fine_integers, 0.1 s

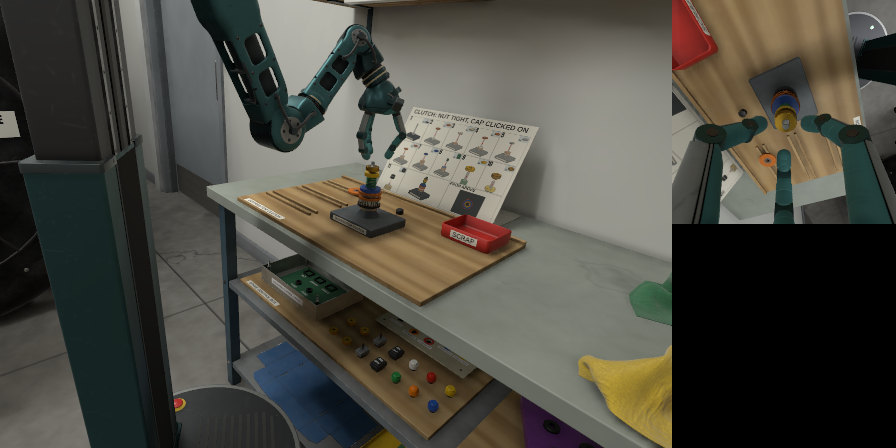R 438 169 198, 0 1 -100, -92 38 0, 46, tips 0 -31 152, 27 16 153, -27 16 152. Base. Camera 153 -738 398, 20 90 -38, 98 -19 6
43772,16886,19842,-17422,26069,59,4617,0,-3121,15247,2734,1578,15276,-2717,1569,15240,0,0,0

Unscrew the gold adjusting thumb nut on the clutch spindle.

43604,16700,19763,-17346,26202,-27,4652,0,-3170,15243,2763,1606,15270,-2723,1584,15235,-2,0,-1
